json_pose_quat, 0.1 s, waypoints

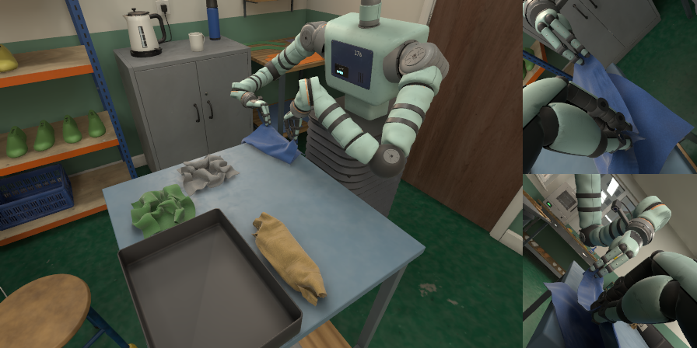R 356 -147 52, 0 67 -74, 0 74 67, 0, tips 12 37 105, 18 41 105, 3 42 107. L 357 17 68, -1 14 -99, -8 99 14, 0, tips 16 -34 106, 23 -42 105, 7 -41 106. Base. Camera 912 711 576, -42 -68 -60, -85 53 -1
{"right": {"position": [0.356, -0.147, 0.052], "rotation": [0.000, 0.000, -0.934, -0.358], "gripper": 0.000, "thumb": [0.012, 0.037, 0.105], "index": [0.018, 0.041, 0.105], "middle": [0.003, 0.042, 0.107]}, "left": {"position": [0.357, 0.017, 0.068], "rotation": [0.004, 0.042, -0.997, -0.068], "gripper": 0.000, "thumb": [0.016, -0.034, 0.106], "index": [0.023, -0.042, 0.105], "middle": [0.007, -0.041, 0.106]}, "base": [0.000, 0.000, 0.000]}

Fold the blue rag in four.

{"right": {"position": [0.370, -0.144, 0.081], "thumb": [0.016, 0.067, 0.091], "index": [0.015, 0.022, 0.095], "middle": [0.004, 0.030, 0.100]}, "left": {"position": [0.370, 0.020, 0.097], "rotation": [0.003, 0.043, -0.997, -0.069], "thumb": [0.015, -0.058, 0.096], "index": [0.016, -0.030, 0.100], "middle": [0.005, -0.032, 0.102]}, "base": [0.000, -0.001, 0.000]}
